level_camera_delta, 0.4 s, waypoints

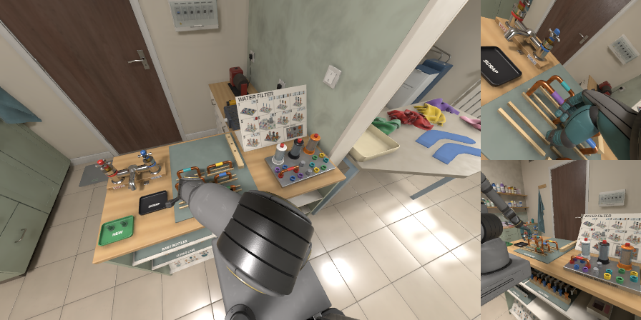R -184 587 317, 1 100 0, -33 0 94, 27, tips 13 20 105, 17 59 106, 3 59 105. Base. Head -19 51. Camera 1545, 0 78 63, 100 0 0

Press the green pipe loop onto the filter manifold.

R503499500500500500501t500500500m500500500 B500405501
